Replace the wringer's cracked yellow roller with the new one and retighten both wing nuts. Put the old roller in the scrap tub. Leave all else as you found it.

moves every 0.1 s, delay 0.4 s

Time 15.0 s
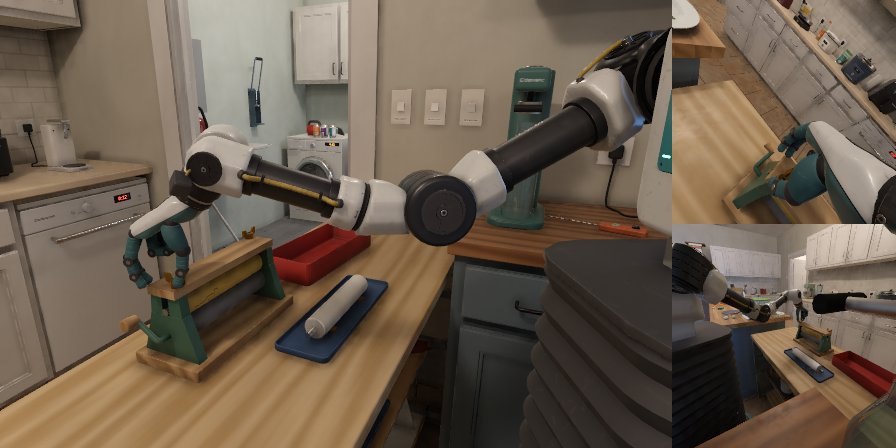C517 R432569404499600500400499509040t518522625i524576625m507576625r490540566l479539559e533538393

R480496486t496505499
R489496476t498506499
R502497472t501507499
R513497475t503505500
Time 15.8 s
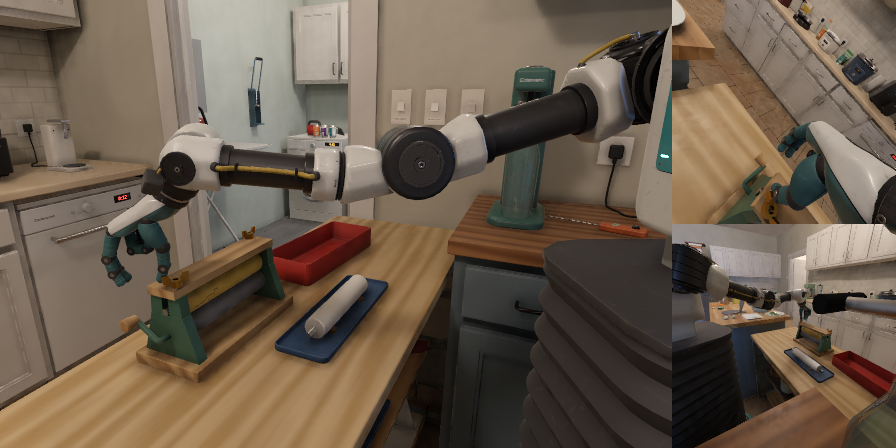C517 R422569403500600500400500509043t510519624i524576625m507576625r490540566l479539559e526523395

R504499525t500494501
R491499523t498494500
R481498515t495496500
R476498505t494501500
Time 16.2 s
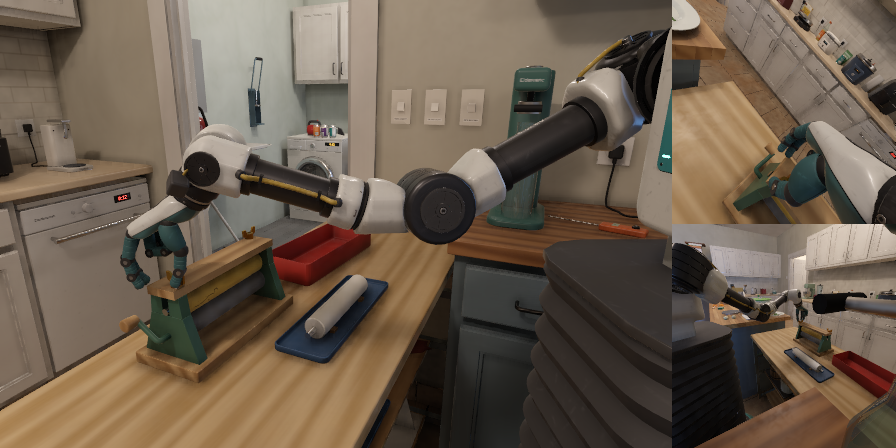C517 R431569403499600500400499509039t518522624i524576625m507576625r490540566l479539559e532537392

R478497491t494505500
R486497479t497507500
R497497472t500508499
R509497473t503507499
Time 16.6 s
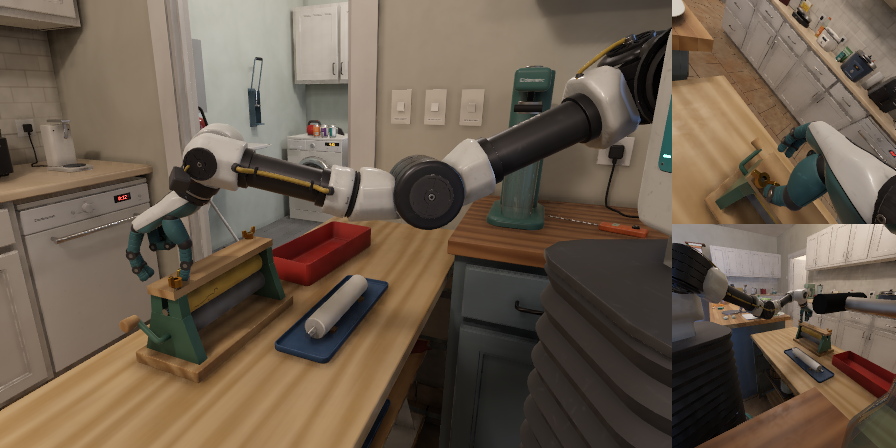C517 R427570411500600500400500509051t518511625i524576625m507576625r490540566l479539559e530534398

R520498481t505505500
R528499493t505501500
R527500507t505498501
R521500518t503495501
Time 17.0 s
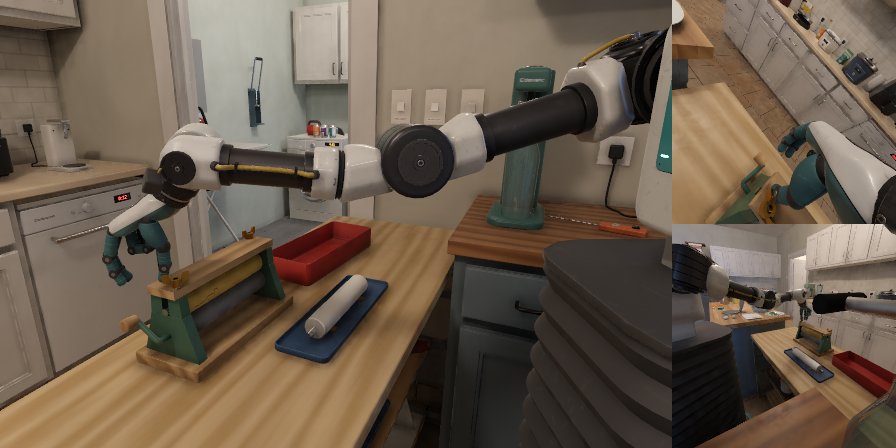C517 R422569404500600500400500509044t510518624i524576625m507576625r490540566l479539559e525522395

R508500525t501494501
R495499525t499494501
R483498518t497495500
R476498507t494499500
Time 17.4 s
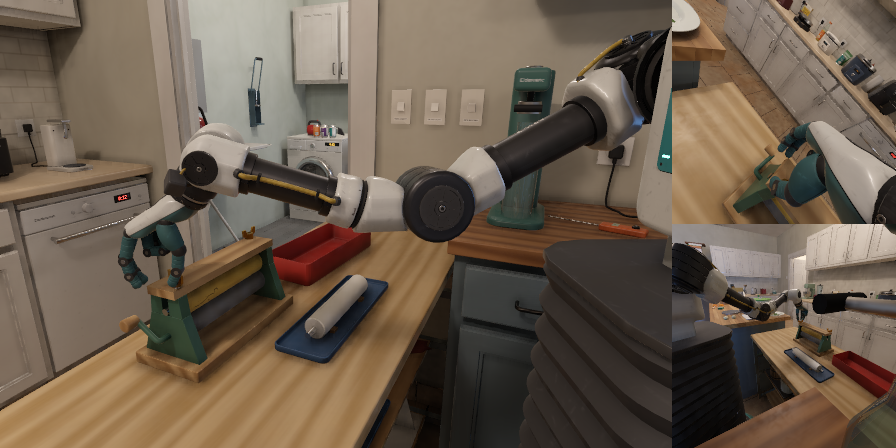C517 R431569402499600500400499509038t517523624i524576625m507576625r490540566l479539559e532537392

R477497494t494503499
R482496481t496506499
R494497474t499507499
R508497474t502507500
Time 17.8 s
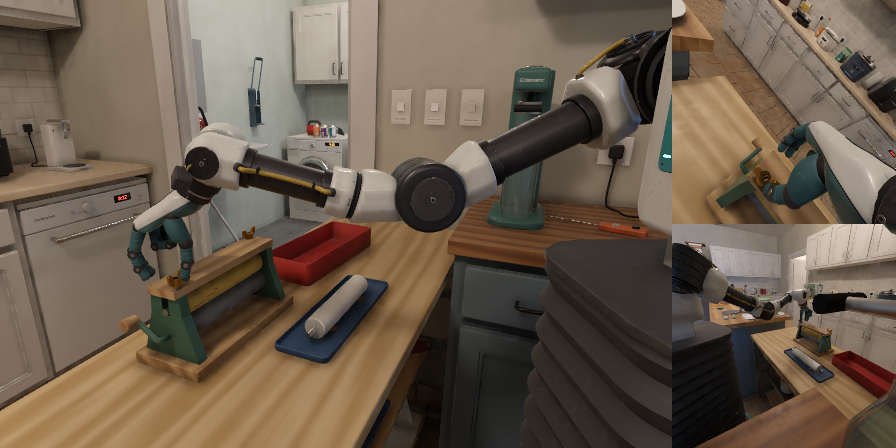C517 R428570411500600500400500509050t519512625i524576625m507576625r490540566l479539559e531535398

R514499481t504505500
R510499490t506502501
hold
Rt504497501
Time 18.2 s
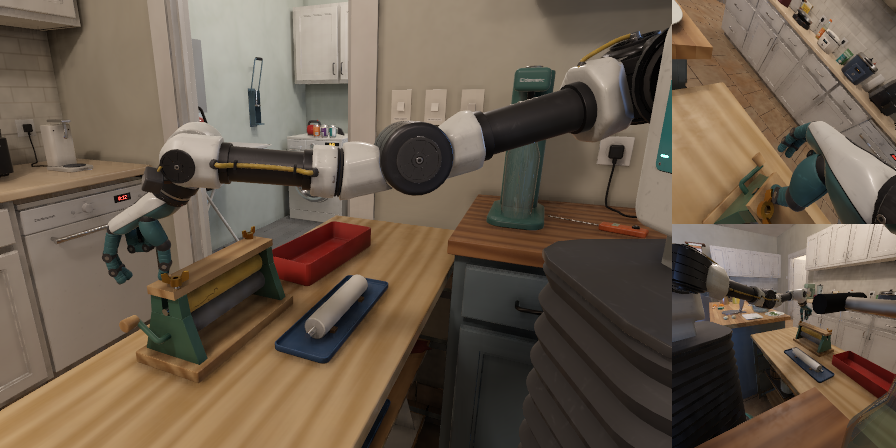C517 R422569405500600500400500509045t510516624i524576625m507576625r490540566l479539559e525521396

Rt503496500
R504499498t503495500
R513499497t502495500
R522499499t501495501
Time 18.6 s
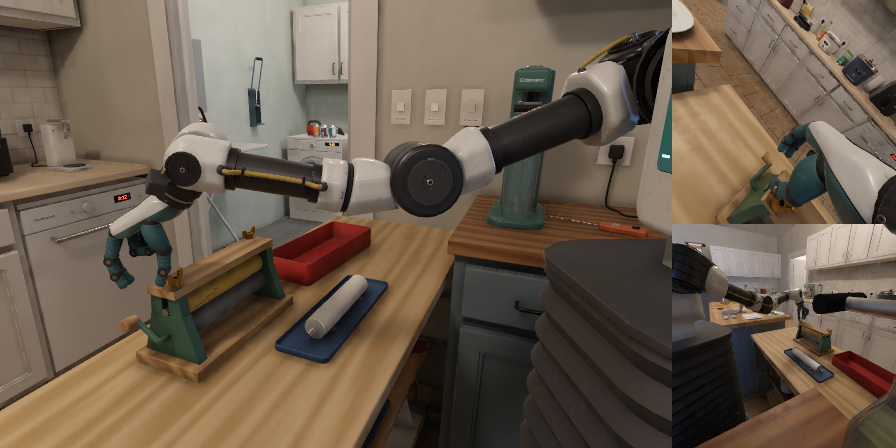C517 R424569401500600500400500509039t514522624i524576625m507576625r490540566l479539559e528528393

R524498509t501495501
R517498519t500495501
R503497526t498496500
R490498524t496498500
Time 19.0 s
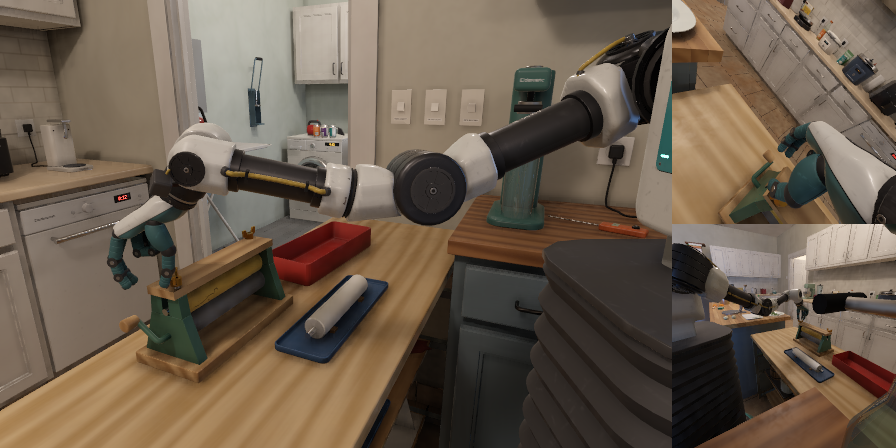C517 R427569401500600500400500509041t517520624i524576625m507576625r490540566l479539559e529531392

R480498515t495499499
R476498504t494502499
R478496490t495505499
R485496479t498507500
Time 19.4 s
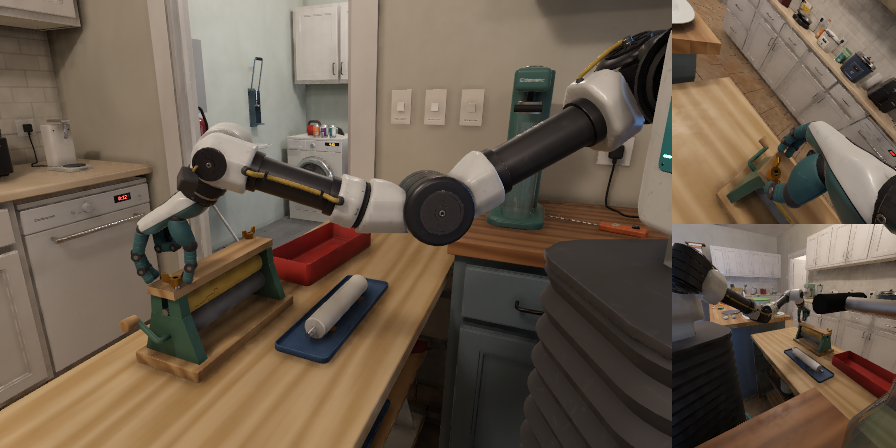C517 R431569408500600500400500510047t519514625i524576625m507576625r490540566l479539559e533539395

R497497472t501507500
R509497474t503507500
R521499481t505505500
R527499493t505501500
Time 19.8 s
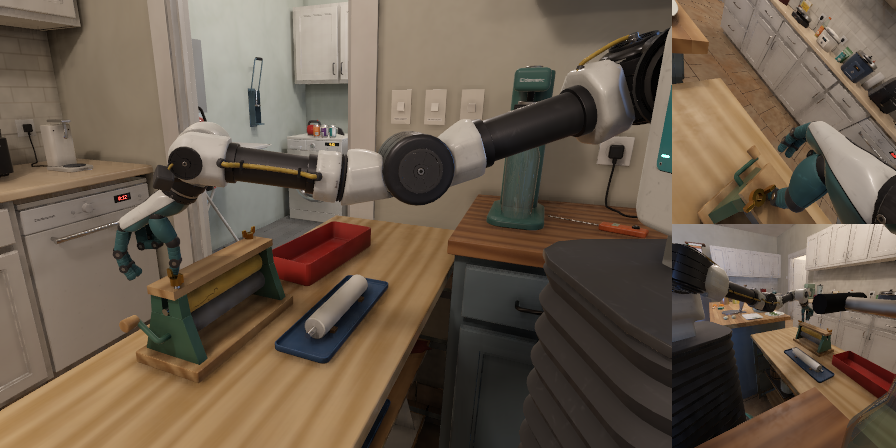C517 R423569409501600500400501509050t511512624i524576625m507576625r490540566l479539559e526525398

R527499507t502499500
R519498518t501498500
R506499524
R495498521t500498500
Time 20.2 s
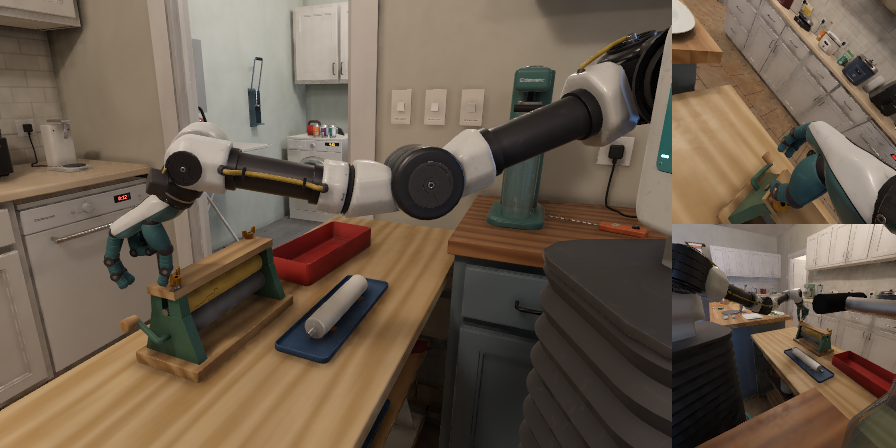C517 R425569401500600500400500509042t513520624i524576625m507576625r490540566l479539559e528529393

R494498513
R500498503
R506497494
R510497489
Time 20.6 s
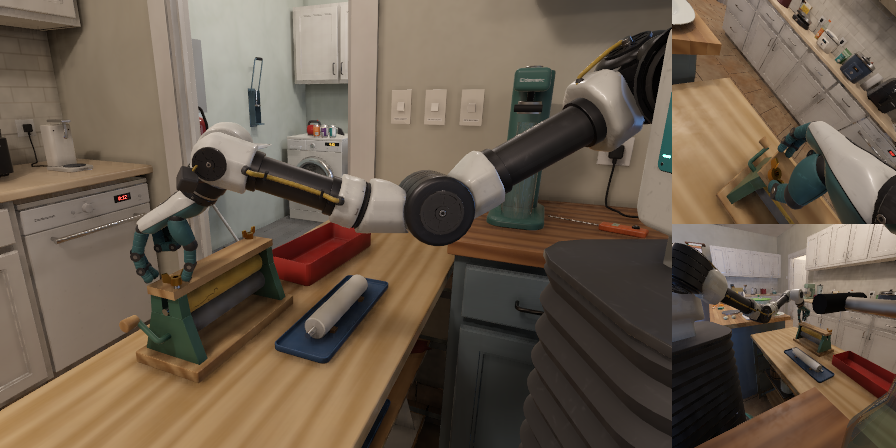C517 R431569408500600500400500509043t515518624i524576625m507576625r490540566l479539559e533539395

R513499487
R513500489
R509499493
hold
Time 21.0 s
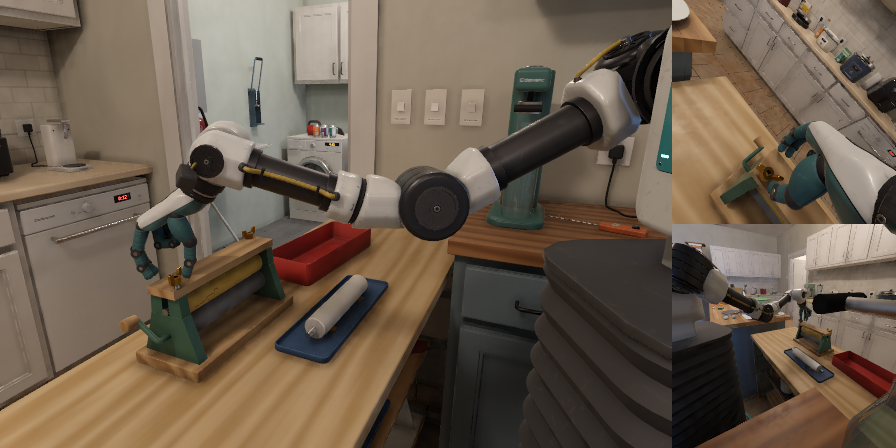C517 R431568409500600500400500509044t515517624i524576625m507576625r490540566l479539559e532537397

hold
R501499499t500501500i500499500m500499500
R501499499t500512500i500488500m500488500
R501500499i500488500
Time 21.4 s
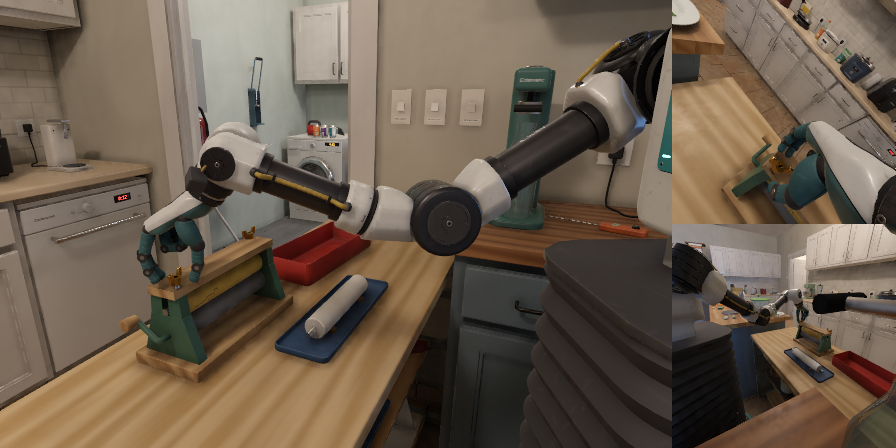C517 R435569405499600500400499510044t515517624i524576625m507576625r490540566l479539559e535542394

R501501499t500511501i500487500m500487500
Rt500509501i500494500m500494500
Rt500503500i500494500m500494500
Rt500505500
Rt500505498i499497499m500497499
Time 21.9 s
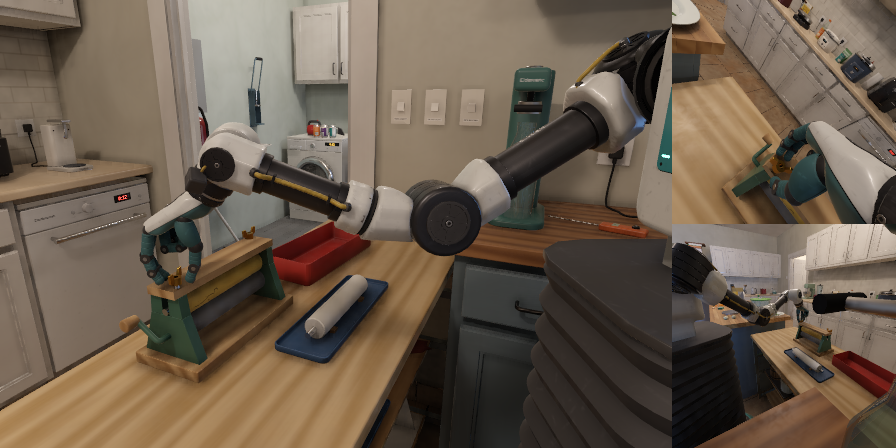C517 R435569405500600500400500509026t515526624i524567626m507567626r490540566l479539559e535542394

Rt501511496i499496498m499496497r500500497l500500498
Rt501513495i499495498m499495497
R501494499m499494497r500500497l501500497
R502485499t501512496i499494498r500500497
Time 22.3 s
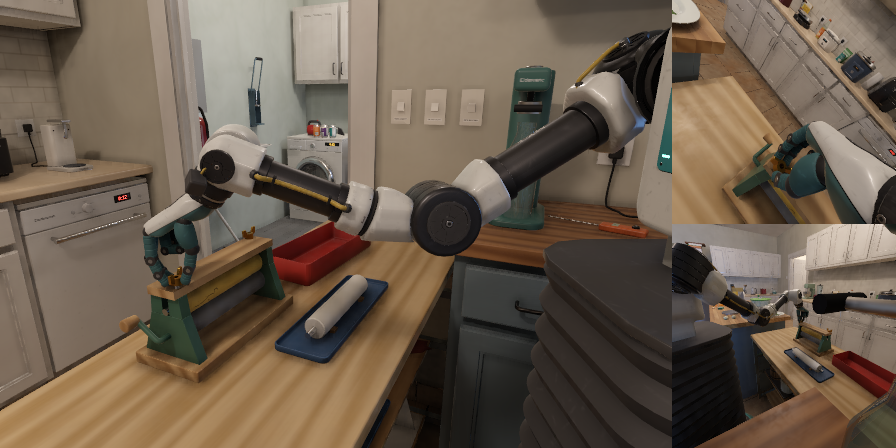C517 R435570405500600500400500509013t515532625i524559626m507560626r490540566l479539559e535542394

R510485499500498500500r500500497l501501498
R525495498500493500500t500512496i498493497m500493497r500500497l500500498
R536513497500489500500r500500497l500500498
R537527498500489500500i499494498l500500498
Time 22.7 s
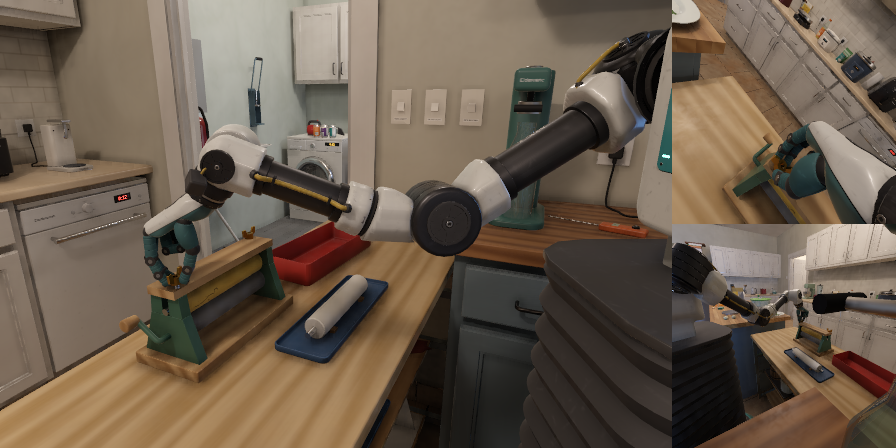C517 R435569405500600500400500509010t516534624i524559625m506559625r490540563l479539557e535542394

R534538498500490499500r500501498l500501498
R532543498500490499500i499494498r500501498l500501498
R532543497500490500500
R532542497500490500500
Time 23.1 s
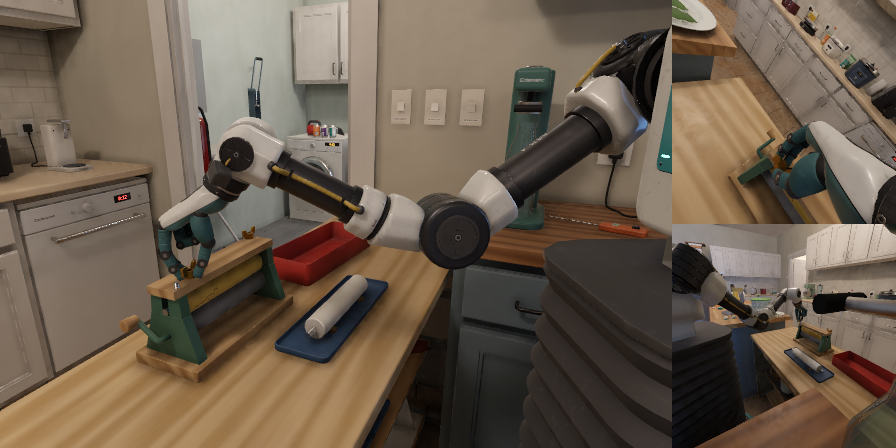C517 R441567405500600500400500503009t516535624i524558625m506559625r490540560l479540555e540549394

R530540497500491500500t499512496r499501499l500501499
R526536498500492500500
R519531499500495500500
R511526499500497499500r500502499
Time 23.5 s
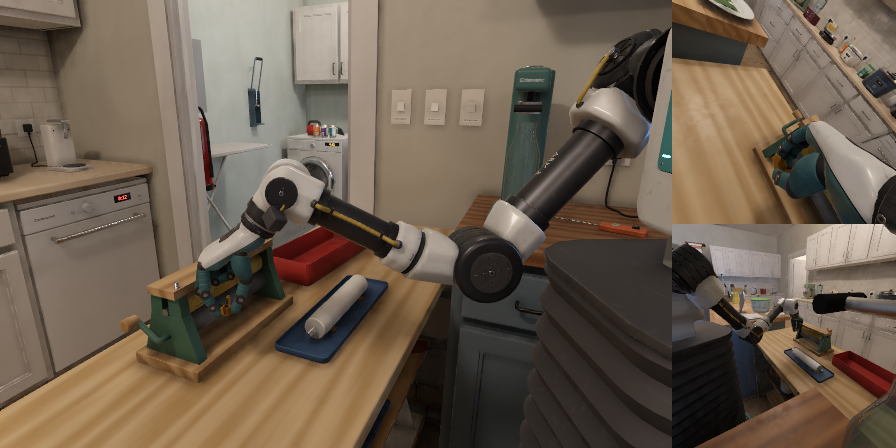C517 R456585404500600500401500487009t516535624i524558625m506559625r491540557l479541552e554562395

R504521499
R502516499
R501510499
R501503499
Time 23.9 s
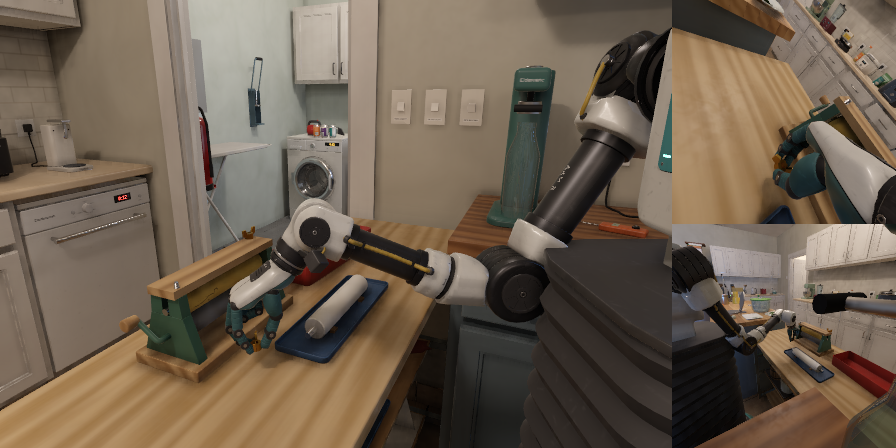C517 R467600404500600500403500476009t515535624i524558625m506559625r490541556l478542551e565570396

hold
hold
Rt499509498i499495499m500494498
R500497499t500503499i500498499m500498499
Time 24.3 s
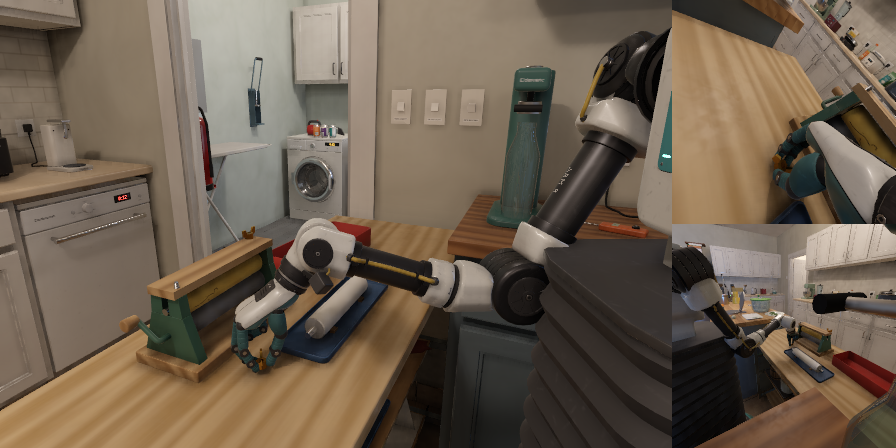C517 R467608404501600500403501475009t515535624i524558625m506559625r490543556l478542551e567571397

Rt500499500i500501500m500501500
Rt500497500i500504500m500503500
Rt500496500i500506500m500505500
Rt500484500i500517500m500517500r500498504l500498504
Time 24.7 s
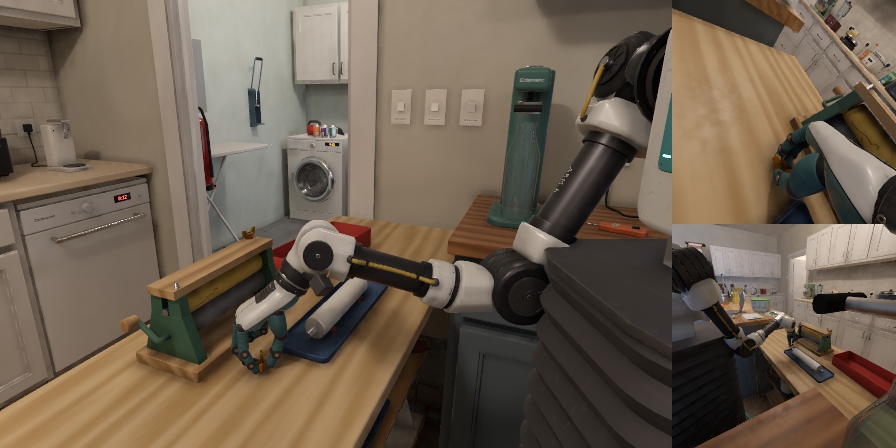C517 R468608404501600500403501475010t515534624i524558625m506559625r490543556l478542551e567571397

Rt500486500i500514500m500514500r500499504l500499503
Rt500491500r500498507l501498506
Rm501502500
Rt500499500i499501500r500500503l501499504
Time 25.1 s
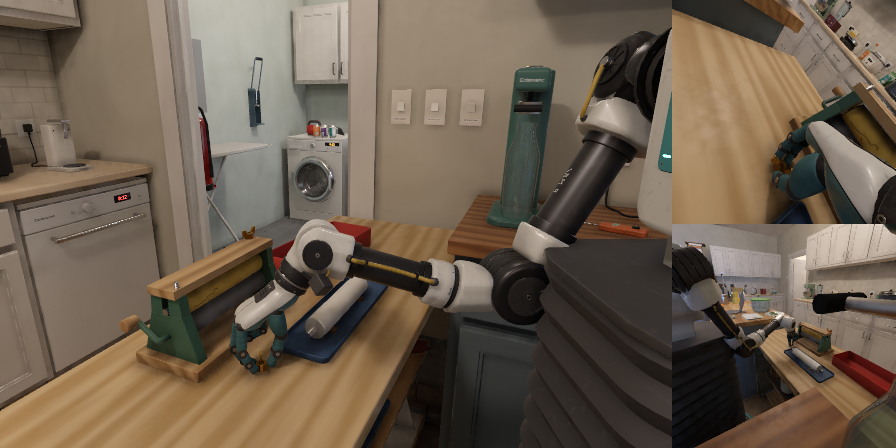C517 R467608404501600500403501476017t515531624i524562625m506563625r490543556l478542551e567570397

R501493499r500500502
R501485500r500500502
R499474506500501501500l500500501
R497466516500504501500r500500501
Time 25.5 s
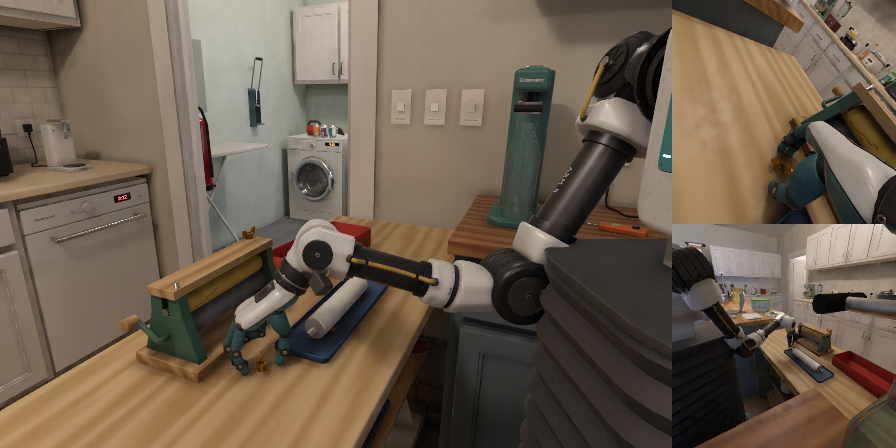C517 R467608403501600500403501476044t515518624i524576625m506576625r490540563l479539557e567570397

R494460525500506500500
R493458529500507499500
R492456531500508500500
R493456531500508500500
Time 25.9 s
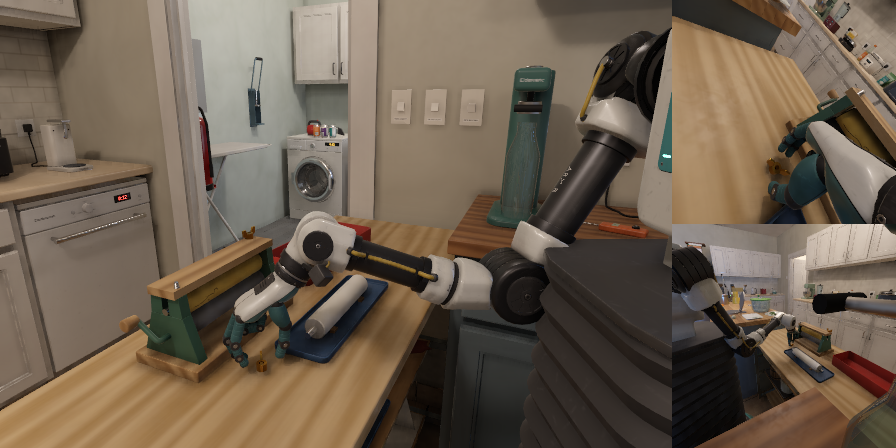C517 R467603404500600500403500476044t515517624i523576625m507577625r490540565l479539559e566570397

R494457531501508500500
R493457532501508500500
R492460534500508500500
R491464538500509500500
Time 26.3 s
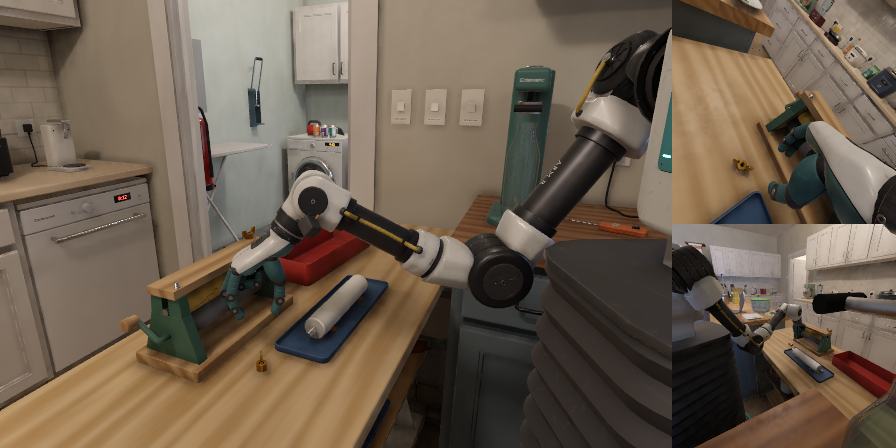C517 R464587416500600500401500485044t515517624i523576625m507577625r490540566l479539560e560567405

R490473543500511500500
R489481546500512500500
R489489547500512500500
R490494546501511500500
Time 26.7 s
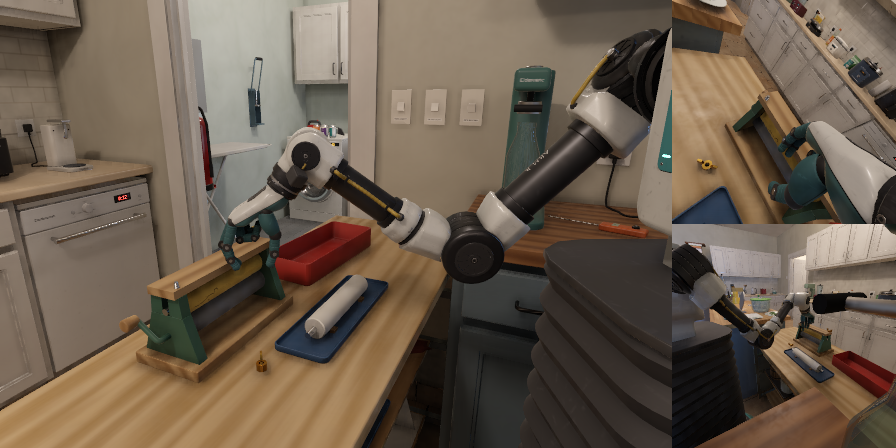C517 R462572427500600500400500495044t515517624i523576625m507577625r490540566l479539560e553560415

R491497541501510501500
R493497534501509501500
R495498525501507501500
R496498518501505500500
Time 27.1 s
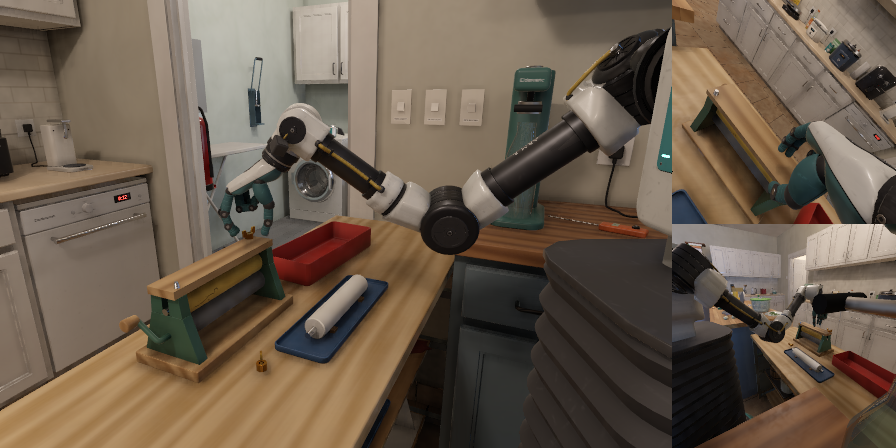C517 R457563445500600500401500510044t515517624i523576625m507577625r490540566l479539560e548552426

R498498511
hold
R501498499500500501500
hold
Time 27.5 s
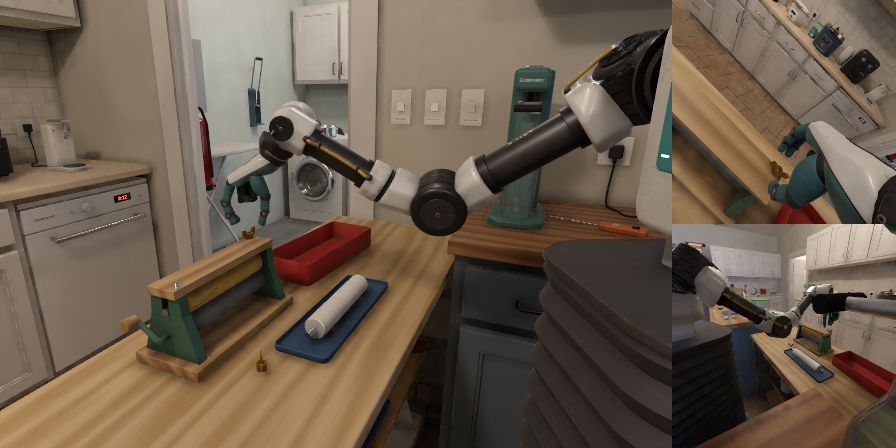C517 R453563463500600500403500525044t515517624i523576625m507577625r490540566l479539560e545546432

hold
R494500501
R486501504
R476502506
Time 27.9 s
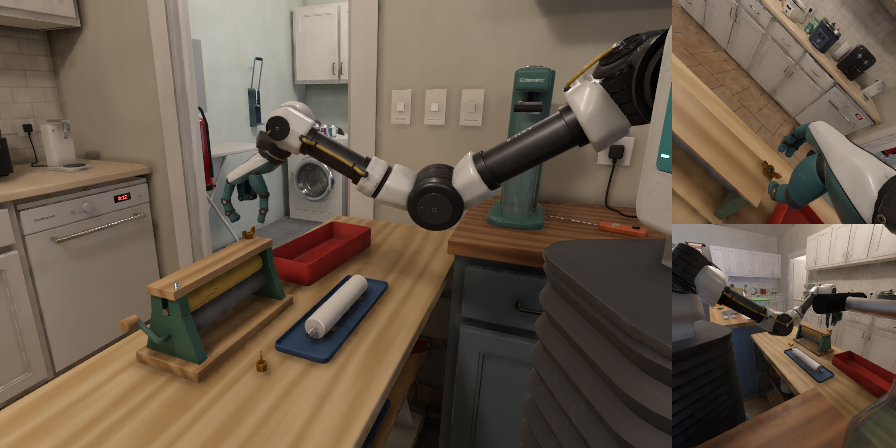C517 R452562466500600500404500527044t515517624i523576625m507577625r490540566l479539560e545545433

R472504508
R477509506
R486513503
R495513501
